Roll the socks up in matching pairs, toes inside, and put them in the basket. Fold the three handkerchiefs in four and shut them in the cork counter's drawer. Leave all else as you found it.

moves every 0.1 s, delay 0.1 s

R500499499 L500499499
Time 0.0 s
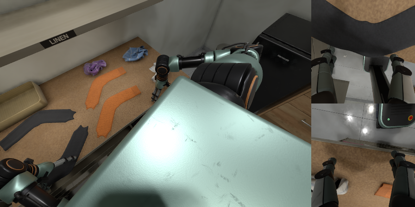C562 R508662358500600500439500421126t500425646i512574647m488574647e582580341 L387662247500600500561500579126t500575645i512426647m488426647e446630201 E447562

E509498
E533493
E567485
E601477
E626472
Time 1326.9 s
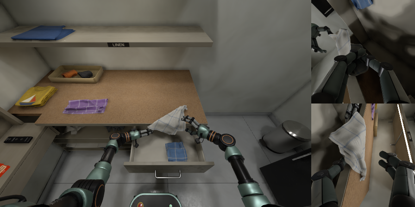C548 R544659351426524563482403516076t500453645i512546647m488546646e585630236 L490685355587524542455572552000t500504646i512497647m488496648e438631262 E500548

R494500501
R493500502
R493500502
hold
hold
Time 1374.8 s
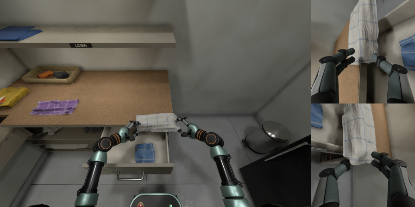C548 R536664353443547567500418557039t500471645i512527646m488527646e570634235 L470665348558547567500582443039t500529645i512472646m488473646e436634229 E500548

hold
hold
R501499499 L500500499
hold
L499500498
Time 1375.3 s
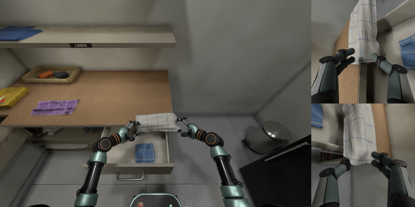C548 R536665353443547567500418557039t500472645i512527646m488527646e570634234 L470665348558547567500582443039t500529645i512472646m488473646e435634229 E500548

R500500498
hold
hold
hold
R504499498 L497499498
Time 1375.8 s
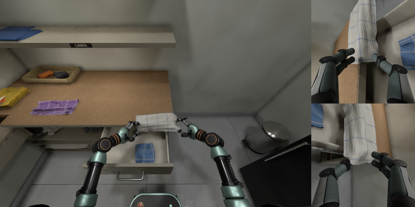C548 R536665353443547567500418557039t500472645i512527646m488527646e570634234 L470665347558547567500582443039t500529645i512472646m488473646e435634229 E500548

R507498497 L494499497
R508498496 L492499496
R507498496 L492498496
R507499496 L492498496
R508499496 L492498497
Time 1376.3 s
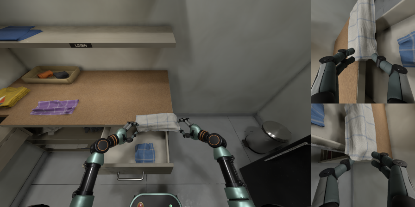C548 R539664352443547567500418557039t500472645i512527646m488527646e575633233 L467665346558547567500582443039t500529645i512472646m488473646e431634227 E500548

R508499496 L492499497
R508498497 L492498496
R509497497 L490497496
R511496497 L488495497
R512495498 L488494498
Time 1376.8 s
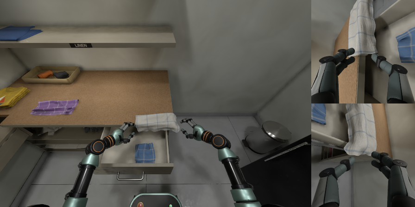C548 R543664351443547567500418557039t500472645i512527646m488527646e579632232 L462664345558547567500582443039t500529645i512472646m488473646e426633226 E500548

R513495498 L487493498
R513495498 L487493498
R512495497 L488494498
R507496498 L493496498
L498498499
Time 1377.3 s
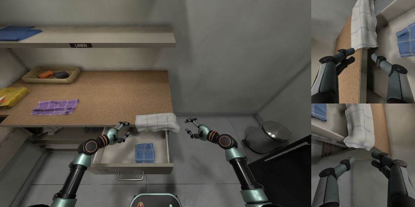C548 R550662350443547567500418557039t500472645i512527646m488527646e587629231 L456661344558547567500582443039t500529645i512472646m488473646e417631226 E500548

hold
hold
R502500498495501504500t500491500i500509500m500509500 L501496500498499501500t500496500i500505500m500504500
R503500497489503509500t500484500i500516500m500515500 L501492502495498501500
R504499497487504511500t500486500 L502490503495498502500t500499500i500501500m500500501
R504499497487504511500m500509500 L502491503495498502500t500495499i500504499m500504499
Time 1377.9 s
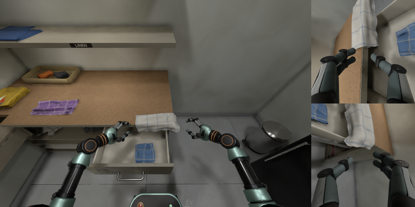C548 R551662349441549564508424565059t500461645i512537646m488537646e590628232 L456659345556550566500580439033t500526645i512476646m488476646e417631227 E500548

R503499496487504511500i500503500 L502491503495498502500t500499500i500501500m500502500
R503500496487504511500 L502490503495498502500t500496499i500503499m500503499
R503499497487504511500 L502491503495498502500t500501501i500499501m500499501
R504499497487504511500 L502491503495498502500m500500501
R504500496487504511500 L501491503495498502500t500501501
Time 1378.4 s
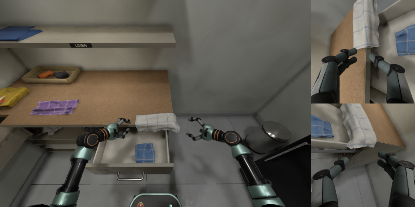C548 R553662348436550558525443578070t500456645i512543646m488543646e593627234 L457655346552557563499574433028t500523645i512478646m488477646e420632231 E500548

R504500496487504511500 L501491502494498502500
R503499497487504510500 L502490503495498502500
R503499497488503510500 L502491504494498502500
R503501498488500511500 L504494511491496503500
R502503499488497511500 L506497517488495505500
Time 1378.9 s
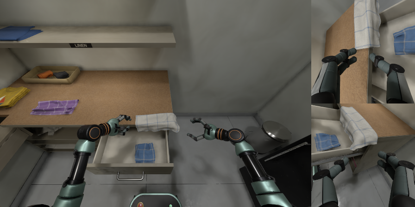C548 R555662346429550550541471587070t500456645i512543646m488543646e596625238 L457651349547567558499566425030t500524646i512476647m488477647e426634240 E500548

R502504501487496510500 L507498522487495506500
R501504501488496510500 L507498522487495506500
R501504500488496510500 L507498521486494506500
R501504500488495510500 L507498520486494507500
R501503500488495510500 L507498521486495507500
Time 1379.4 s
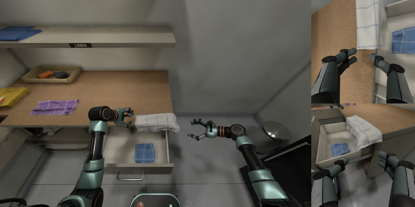C548 R555664346418545535538497593070t500456645i512543646m488543646e595625247 L461651359535582546501548412030t500524646i512476647m488477647e440632258 E500548

R501503500488496510500 L507498521486495506500
R501504500488496510500 L507498522486494506500
R501504500488495510500 L506498522487494506500
R501504500488495510500 L507498522487494507500
R500504500489496509500 L506498520487495506500
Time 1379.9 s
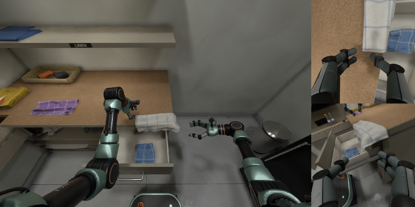C548 R556667346408534519528524593070t500456645i512543646m488543646e591624260 L464651370521594526506525403030t500524646i512476647m488477647e450622280 E500548

R500502500493498505500 L504498512492497504500
R499499499497499502500
hold
hold
hold
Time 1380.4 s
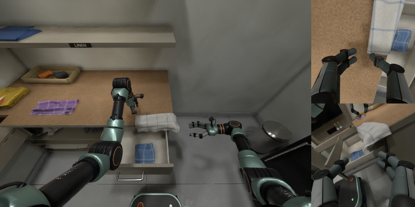C548 R556668345404527512522536591070t500456645i512543646m488543646e589621268 L466651375514598515510514401030t500524646i512476647m488477647e453614289 E500548

hold
L499500500
R499499499 L498499500
R499499499
L499499499
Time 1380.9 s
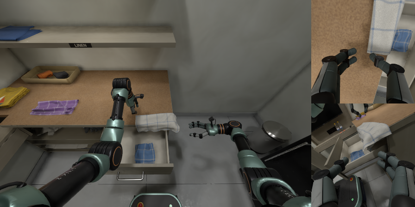C548 R556668346405527512522536591070t500456645i512543646m488543646e589621268 L466651375514598515510514401030t500524646i512476647m488477647e452614290 E500548

hold
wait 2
R497498499 B500499500
R495499500 B500497499
R494499500 B500495499
R493499500 B499494498
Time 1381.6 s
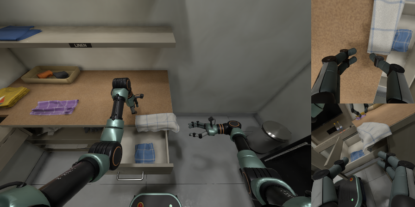C548 R555668346405527512522536591070t500456645i512543646m488543646e589622268 L466651375514598515510514401030t500524646i512476647m488477647e453614290 E500548

R492499500 B499493498
R490499500500499500500 B499492498
R488499500 B500491498
R486499501 B499489497
R485499502 B499488497
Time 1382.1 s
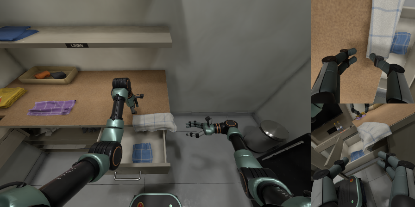C548 R550668347404527511521536591070t500456645i512543646m488543646e587623269 L466651375514598515510514401030t500524646i512476647m488477647e453614290 E500548

R484499501500499500500 B499487497
R482499500 B499486496
R481498502 B499485496
R480499502500499500500 B499485496
R480499501 B499485496
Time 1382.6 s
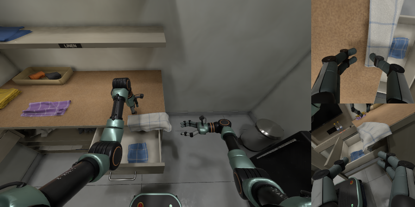C548 R541668348404527510520536591070t500456645i512543646m488543646e582625269 L466651375514598515510514401030t500524646i512476647m488477647e453614290 E500548

R479499502 B498483495
R479499501501499499500 B498483495
R479498501 B498483496
R479498501500499500500 B499483496
R477499502 B499482495
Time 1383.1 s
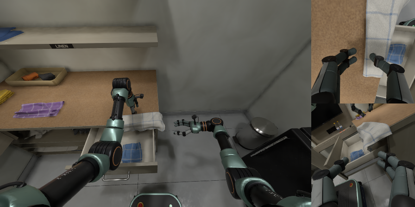C548 R530668349404528508518536592070t500456645i512543646m488543646e575626269 L466651375514598515510514401030t500524646i512476647m488477647e453614290 E500548

R478499502500499500500 B499483495
R479499501 B499483496
R478498501500499500500 B499483496
R480499501500499500500 B498484496
R480499501 B498484495
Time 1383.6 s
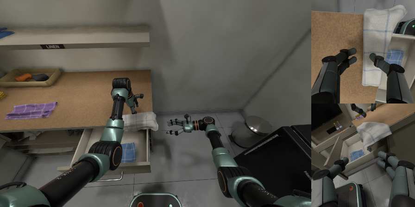C548 R520668350404527507517536592070t500456645i512543646m488543646e569627270 L466651375514598515510514401030t500524646i512476647m488477647e452614290 E500548

R481499500500499500500 B499485496
R481499500 B499485496
R484499501 B499487497
R485499501 B499487497
R485498500500499500500 B499488497
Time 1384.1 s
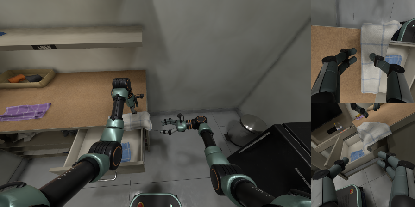C548 R510668351404527505516536592070t500456645i512543646m488543646e563627272 L466651375514598515510514401030t500524646i512476647m488477647e452614289 E500548

R486499500 B499490497
R489499500 B499492497
R490499500 B500492498
R492498500 B500493498
R494498499 B500495499
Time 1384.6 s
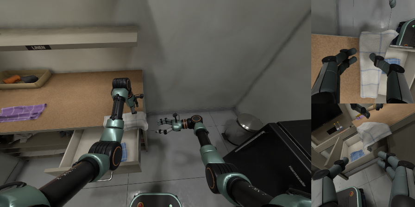C548 R503668352404527505515536592070t500456645i512543646m488543646e559626273 L466651375514598515510514401030t500524646i512476647m488477647e453614290 E500548

R496499499501499500500 B499497499
hold
R498499499
hold
hold
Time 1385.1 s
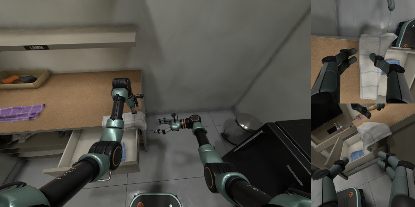C548 R502668352404527504514536592070t500456645i512543646m488543646e558626274 L466651375514598515510514401030t500524646i512476647m488477647e453614290 E500548

hold
hold
L502504501498500501500
L505509502496501502500
L506511503495501502500
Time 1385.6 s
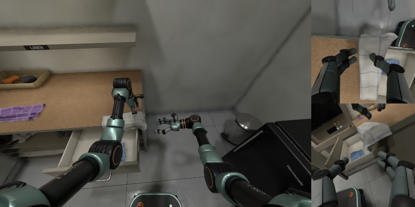C548 R502668352404527504514536592070t500456645i512543646m488543646e558626274 L467653376513598512509511401030t500524646i512476647m488477647e453613291 E500548

L506511503495501501500
L506511504496500501500
L506511503496500502500
L504508501
L501505500
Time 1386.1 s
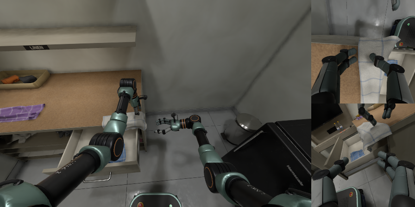C548 R502668352404527504514536592070t500456645i512543646m488543646e558626274 L469659378510599504508504400030t500524646i512476647m488477647e454608296 E500548

L500504499
L500504499
L500505498
L500505499
L500504499
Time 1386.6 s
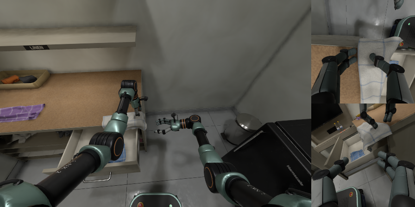C548 R502668352404527504514536592070t500456645i512543646m488543646e558626274 L470662378510599505508504400030t500524646i512476647m488477647e454608296 E500548

L500503500
L500502499
hold
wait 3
L500498498
hold
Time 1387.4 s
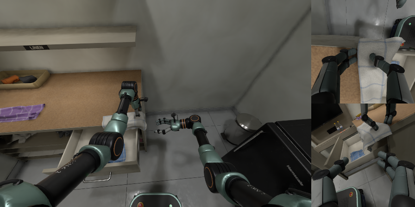C548 R502668352404527504514536592070t500456645i512543646m488543646e558626274 L470663378510599505508504400030t500524646i512476647m488477647e454608296 E500548

L500498498
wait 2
L500500499
hold
L500501498
hold
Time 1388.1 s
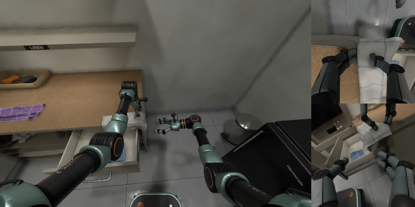C548 R502668352404527504514536592070t500456645i512543646m488543646e558626274 L470663378510599505508504400030t500524646i512476647m488477647e454608296 E500548

hold
L500500499
hold
Lt500501500
Lt500496500i500505500m500505500
L500500498t500495500i500506500m500506500
L500500497i500506500m500506500
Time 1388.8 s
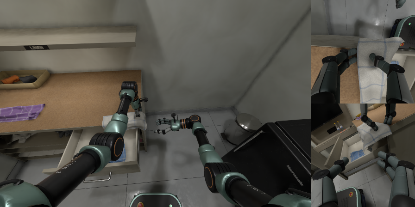C548 R502668352404527504514536592070t500456645i512543646m488543646e558626274 L470663378510599505508504400029t500524645i512477647m488478647e454608296 E500548

L500500496t500495500i500506500m500506500
L500500496t500495500i500506500m500506500
L500500495t500495500i500506500m500507500
L500500495t500495500i500506499m500507499
L500500494t500495500i500506499m500508499
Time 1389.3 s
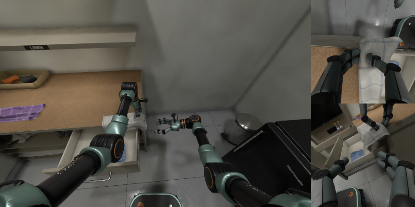C548 R502668352404527504514536592070t500456645i512543646m488543646e558626274 L470663376510599505508504400012t500516646i512487647m488486648e455610294 E500548

L500500495t500494500i500506500m500507499
L500500495t500494500i500506500m500507500
L500500496t500494499i500506499m500507499
Lt500494499i500507499m500507499
L499501497t500494500i500507499m500508499
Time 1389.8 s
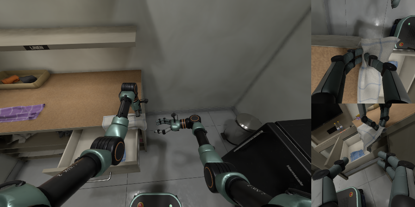C548 R502668352404527504514536592070t500456645i512543646m488543646e558626274 L470663375510599505508504400001t500509646i512492648m488492648e455611293 E500548

Lt500499500i500507499
Lt500493497i500507497m500508497
Lt500482491i500515493m500517492
Lt500473485i500521489m500523488
Lt500472483i500522488m500524487
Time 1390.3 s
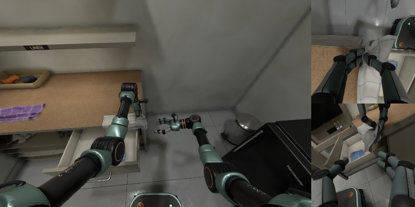C548 R502668352404527504514536592070t500456645i512543646m488543646e558626274 L470663375510599505508504400000t500508646i512495648m488494648e455611293 E500548

hold
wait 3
R495503500500500499500t500501500m500499500
R489507502500500497500t500505500i500497500m500497500
R486509503500501496500t500503500
R487509503500501496500t500505500i500496500m500496500 Lt500474484
